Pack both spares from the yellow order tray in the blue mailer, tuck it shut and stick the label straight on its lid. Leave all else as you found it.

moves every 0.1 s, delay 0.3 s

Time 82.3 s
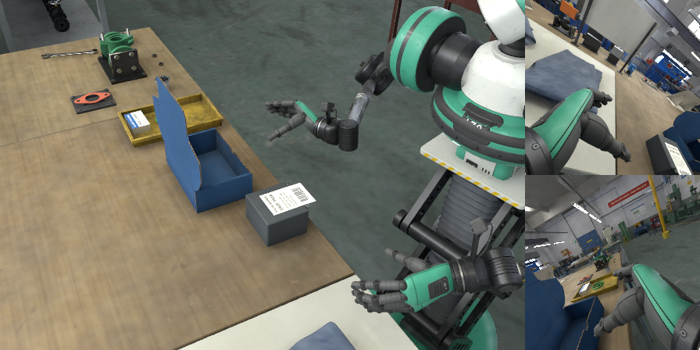C539 R508683539406534505496474596096t515488623i521606624m504606625r487607622l472604602e586675589 L555682409429534562566500575096t515512623i521394624m504394625r487393622l472396602e686690415

hold
Rm500498500
Ri498500500m500481499r500489501l500498501
Ri496500500m500456485r500458494l502476507
Ri495500500m502446462r502437467l506446496
Rm502461457r503451448l507440468
Ri498500500m502484470r502479458l505463455
Rl501490466
Rm500499494
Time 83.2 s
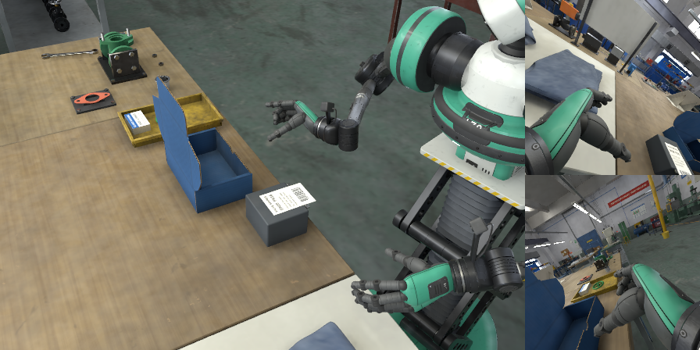C539 R508683539406534505496474596075t515488623i517605624m505552598r489549601l476560605e586675589 L555682409429534562566500575096t515512623i521394624m504394625r487393622l472396602e686690415

Rm500500496r500500498l500502495
Rr500500498l500501497
Rr500500498l501500498 Li501500500r500511501l500502501
Rr500500498 Li502500500m501500500r500542494l502524507
Li502500500m502500500r502563467l506554496
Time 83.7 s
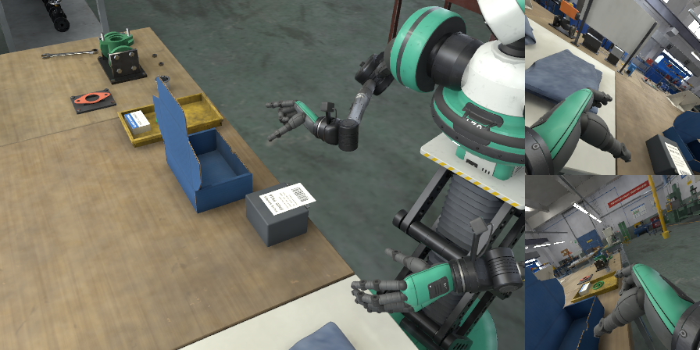C539 R508683539406534505496474596072t515488623i515606624m506544575r490539569l478539561e586675589 L555682409429534562566500575096t515512623i521394624m504394625r487393622l472396602e686690415

Lr503549448l507560468
Rr500501499 Ll504537455
Ll501510466
Ll500500487
Li500502501r500499495l501499494
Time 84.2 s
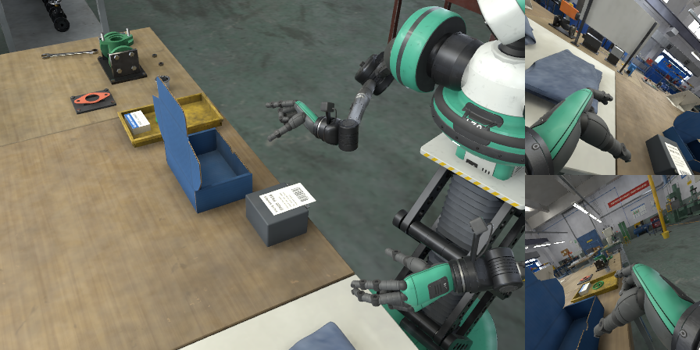C539 R508683539406534505496474596072t515488623i515606624m506544575r490539567l479539560e586675589 L555682409429534562566500575096t515512623i523395624m506394625r490460579l478460585e686690415

R499498498500498501500t500506502i500495502 L502498496496500499500t500494501i500509501m500506500
R497495496500495503500t500511502i500489502e504498502 L505495489490500499500t500489501i500514501m500512500
R496493494501493504500t500511501i500489501e507498503 L508493483486501498500t500488501i501512500m500512500
R497492493501492504500t500511500i500488500e507497504 L510492480483501497500t500487500i501510500m500512500
R496492492500492504500t500509499i500490499e509498504 L511492479482501497500t500488500i500511500m500512500
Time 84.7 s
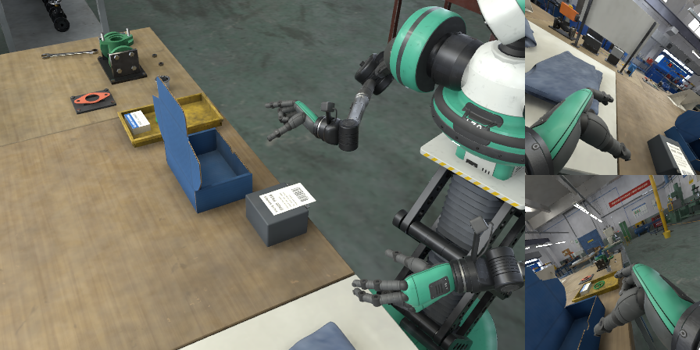C539 R507682539406533503494474596067t515491624i515602625m506544575r490540567l479539560e586675589 L556681408429537561566503575094t515508624i523402626m506398625r490460566l479461560e686690414

R495491492500491505500t500510500i500489500e512499503 L510492479481501497500t500487500i500511500m500512500
R495491492501491505500t500510500i500495500e510497504 L510492479481500497500t500488500i500511500m500512500
R495491492501490505500t500504500i500495500 L510493479482500497500t500489500m500512500
R495491492501490505500t500503500 L510493480482501497500t500491500i500506500m500505500
R495491492501491505500t500499500i500499500 L510492479481501497500t500498500i500504500m501505500
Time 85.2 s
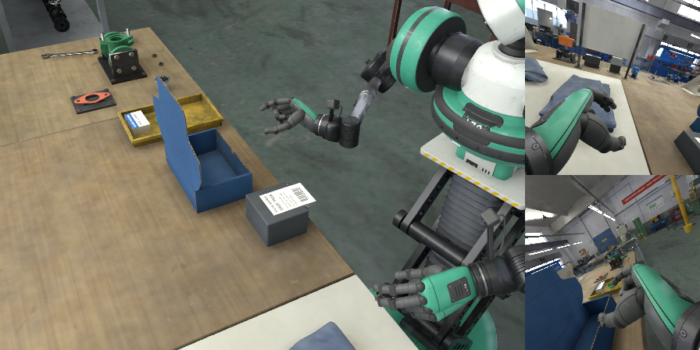C539 R505678534404526490482472594040t515508625i515583625m506544575r490540567l479539560e590674591 L561678397432557546567523570054t515488624i524420626m506418625r490460566l479461560e690683406

R495491492500491505500t500509499i500490499m500500498r500500498l500501499 L510492479481501497500t500498500
R494491492500490506500t500501500i500499500m500499500r500500499l500501500 L510493480482501497500t500494499i499505499m500505499r500500499l500499499
R494490492501490506500t500506500i500495500m500499500 L510493480482501497500t500498500i500501500m500501500r500501500l500499500
R495490492501491505500t500498500i500504500m500500501 L511493480482500497500i500499500
R495491492501491505500 L510494480482500497500
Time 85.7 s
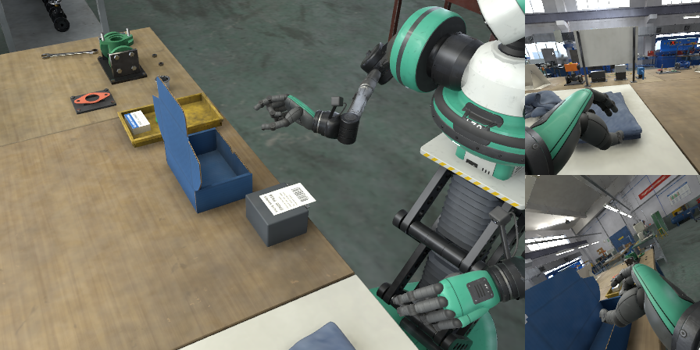C539 R502673529405517474469468590028t515516624i515575625m506544574r490540566l479539559e591669594 L566675385436572525570542558035t515479624i524429626m507429625r490460566l479461560e695674399

R494491492500491505500 L510494480481501497500m500499500
R494492493500491505500e494487506 L510494480481501497500r500499500
R495492494501492504500 L510494480482501497500
R496493494501493504500 L509494482484501498500
R496493494500494503500 L508495485486500498500
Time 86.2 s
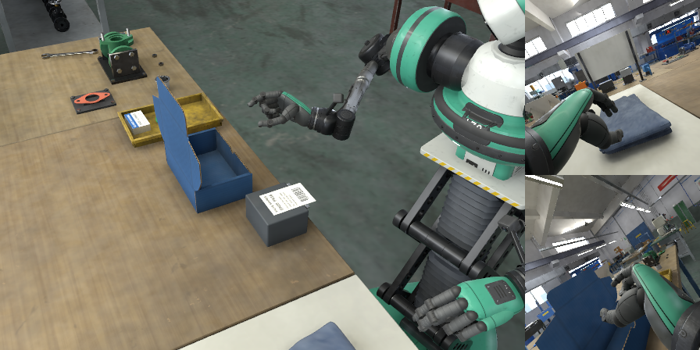C539 R499667524410509458458463583031t515515624i515579625m506543574r490540566l479540560e589663598 L571672373439579499573556540034t515477624i524429625m507429625r490460566l479460560e700666395

R497495496500495502500 L506497490490500499500
hold
R500500500 L500500499
hold
hold
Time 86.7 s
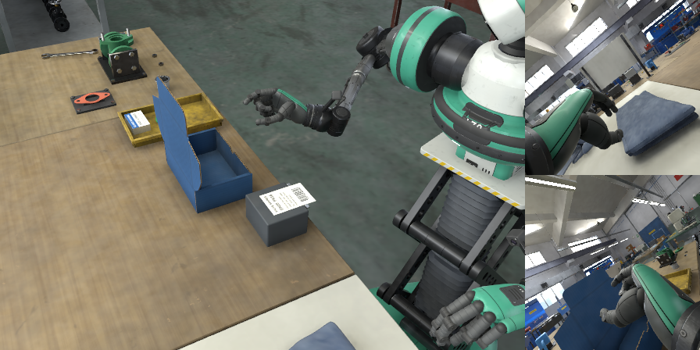C539 R497664521415504448451460577031t515515624i515579625m506543575r490540566l479540560e587659600 L575670365441579480574562525034t515477624i524429625m507429625r490460566l479460560e704659394

R500497500e510507497 L500497500
R501490501e526516492 L501490500e500493501
R501481501500500501500e535517487 L501481500e500486501
R501475500e533512484 L501474501e499481501
R501474500e527504484 L501473501e499478501
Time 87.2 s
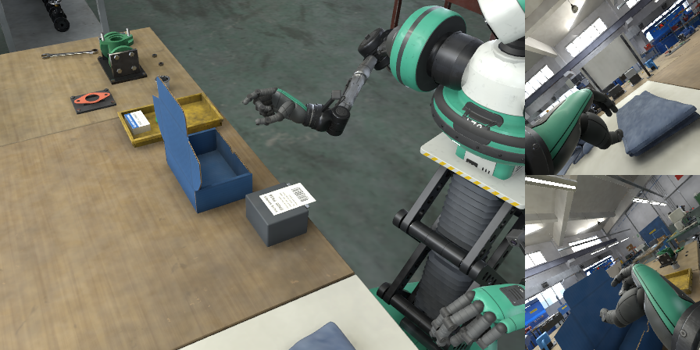C539 R497663521415505448451460577031t515515624i515579625m506543575r490540566l479540560e588659599 L575669365441579480574562525034t515477624i524429625m507429625r490460566l479460560e704659394

R500477500e521498486 L500477500e500479501
R500479500e516494488 L499480500e499480502
R500480500e514493488 L499481500e499480502
R500481500e514493487 L500481500e500481502
R500482500e515493485 L500482500e500481502
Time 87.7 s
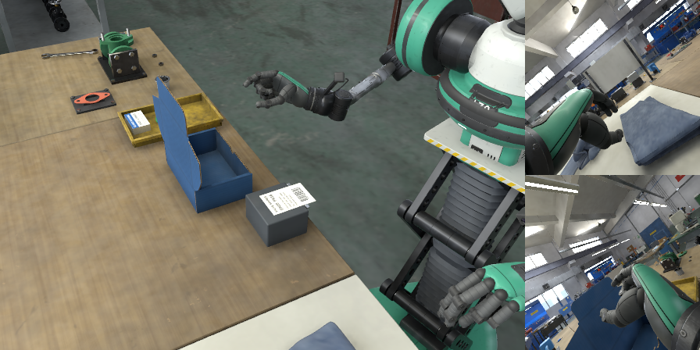C539 R497652522414504448451459577031t515515624i515579625m506543575r490540566l479540560e603664592 L575657365441578480574562525034t515477624i524429625m507429625r490460566l479460560e704650394

R500486500e515492484 L500486499e499482503
R500493500e514497485 L500493499e499489503
Re509501490
R500501500500500499500
hold
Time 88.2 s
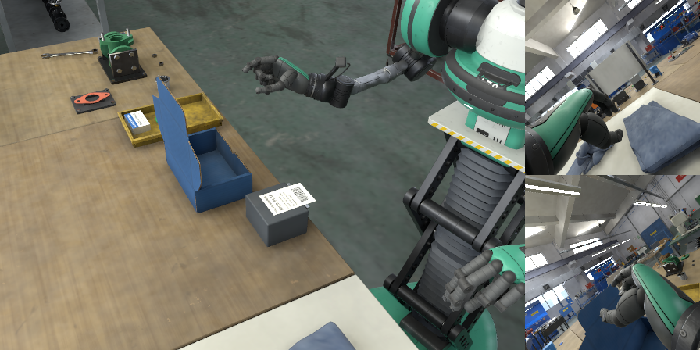C539 R497642521414504448451459577031t515515624i515579625m506543575r490540566l479540560e611660584 L575647365441578480574562525034t515477624i524429625m507429625r490460566l479460560e703639395

hold
hold
B500497499
B500492498
B500485496
B501479494
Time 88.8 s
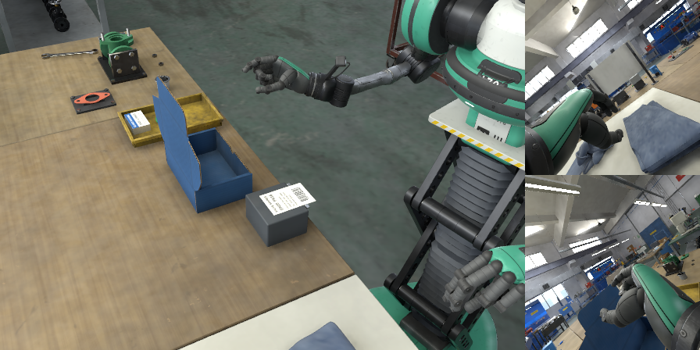C539 R497642521415504448451460577031t515515624i515579625m506543575r490540566l479540560e613661582 L575648365441579481574562525034t515477624i524429625m507429625r490460566l479460560e703639395

B501472493
B501466491
B501460490
B501455488
B501451487
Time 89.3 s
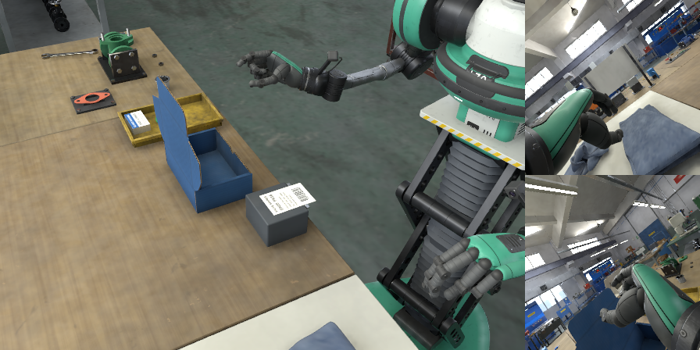C539 R492641530414504450453459578031t515515624i515579625m506543575r490540566l479540560e609661589 L567647372441578482575562524034t515477624i524429625m507429625r490460566l479460560e696638401

B501447486
B502444485
B501441484
B501440484
B501439484
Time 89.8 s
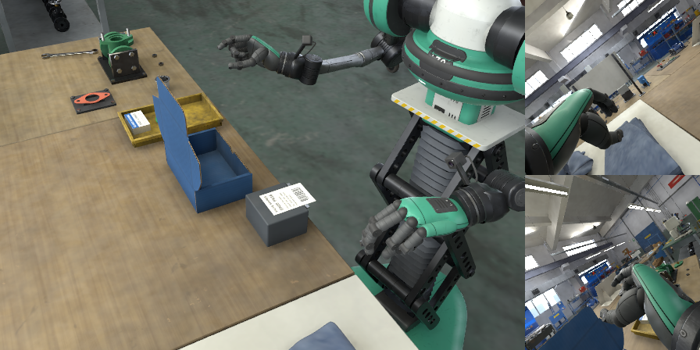C539 R478642555412504454456460580031t515515624i515579625m506543575r490540566l479540560e597661608 L546647394440578484576562521034t515477624i524429625m507429625r490460566l479460560e676638417

B502440484
R500500500 B501440485
B501442485
B501445485
B502449486
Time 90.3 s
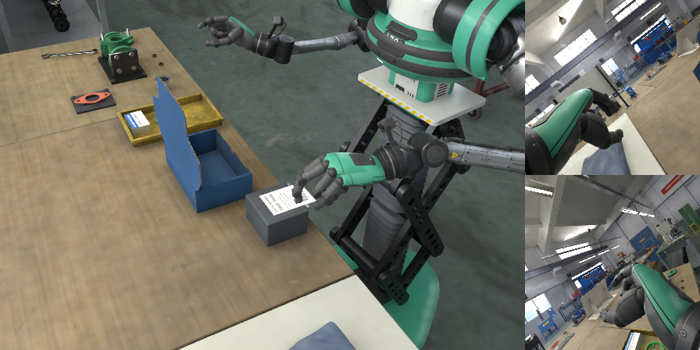C539 R462642589409504459461460583031t515515624i515579625m506543575r490540566l479540560e584661635 L520647424439579488577562516034t515477624i524429625m507429625r490460566l479460560e652639439

B501452488
B501457489
B501462490
B501468491
B501474493
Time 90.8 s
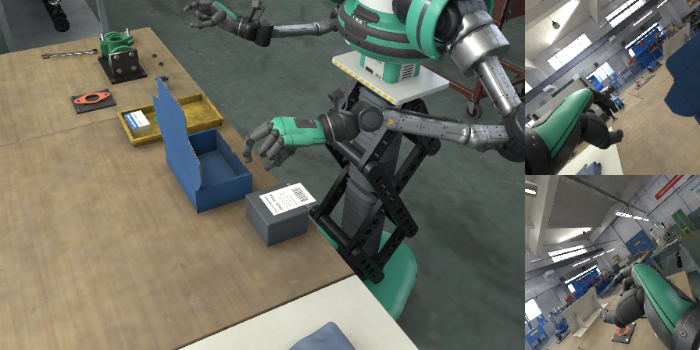C539 R449642620407504464465460585031t515515624i515579625m506543575r490540566l479540560e573661660 L499647453439579491578562512034t515477624i524429625m507429625r490460566l479460560e631639460

B501481495
B500488497
B500494499
L502500498500500500500
hold
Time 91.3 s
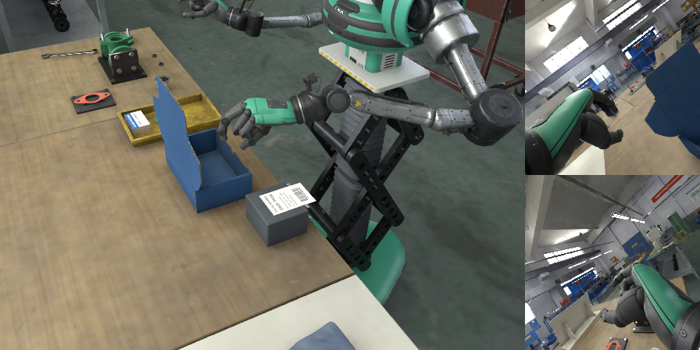C539 R442642638406504466467460586031t515515624i515579625m506543575r490540566l479540560e568661673 L487647469439579492578562510034t515477624i524429625m507429625r490460566l479460560e619639473

hold
hold
hold
R500500500
R499498496501498501500
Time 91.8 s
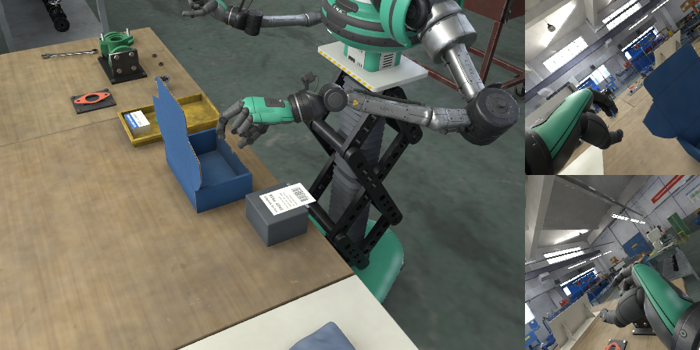C539 R442642639406504466468460586031t515515624i515579625m506543575r490540566l479540560e567661675 L486647470439579493578562510034t515477624i524429625m507429625r490460566l479460560e618639474

R498496490502496503500e497503498
R496494482504493505500e495505495
R494493474506489506500e493507493
R493493466508485507500e490508492
R494495458510482507500e488510490
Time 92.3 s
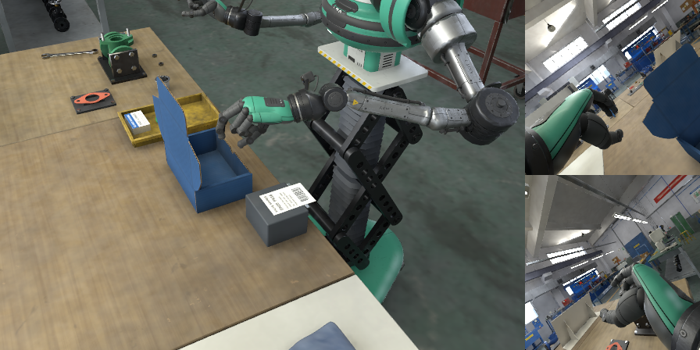C539 R442641638406504465467458584031t515515624i515579625m506543575r490540566l479540560e566661675 L486647470439579492578562510034t515477624i524429625m507429625r490460566l479460560e618639474

R495499451513480506500e486511489
R496505445516478504500e483511487
R496514441519477502500e481511486
R497523440522477499500e478511485
R497534443524478495500e477510485
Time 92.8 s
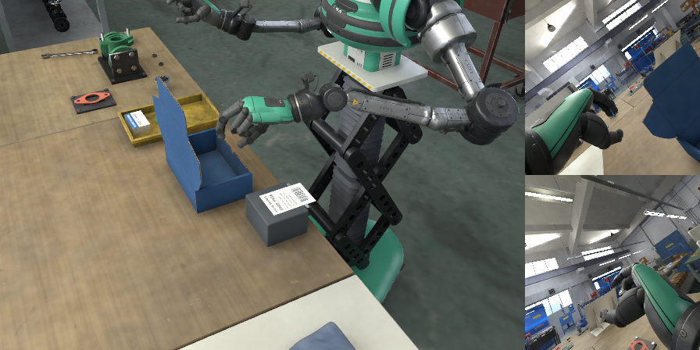C539 R439638620417501444453443568032t515515624i515579625m506543575r490540566l479540560e561666670 L486647470439579492578562510034t515477624i524429625m507429625r490460566l479460560e618639474

R496543449527479492500
R494552457529483488500e475508482
R493556468530487485500e475508479
R491557480531492483500e475506479
R489556492532497482500e474504481
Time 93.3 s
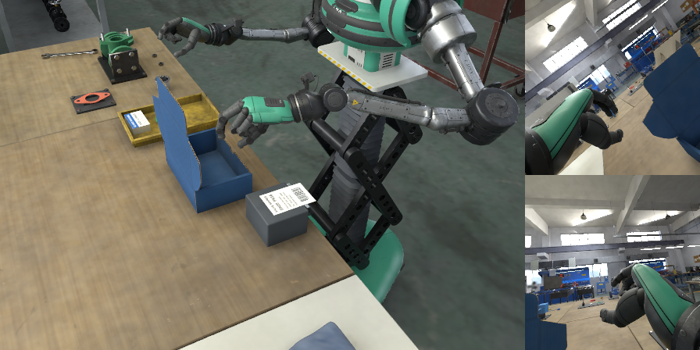C539 R437651589446528421434428520032t515515624i515579625m506544575r490540566l479540560e549672662 L486647470439579492578562510034t515477624i524429625m507429625r490460566l479460560e618638474

R488551503531502482500e475502481
R488544512529506482500
R488535519527509484500
R490527523524511486500
R492519524521512488500
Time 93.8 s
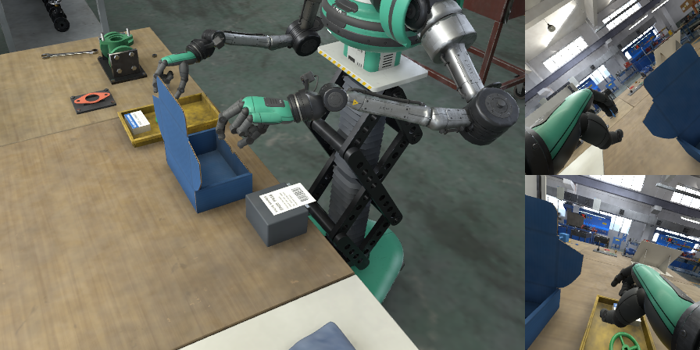C539 R433682578474579444415454474032t515515624i515579625m506544575r490540566l479540560e535674652 L486647470439579492578562510034t515477624i524429625m507429625r490460566l479460560e618639474

R493512522518511491500
R495507519515510493500
R497504516512509495500
R498502511508507496500
R499501506
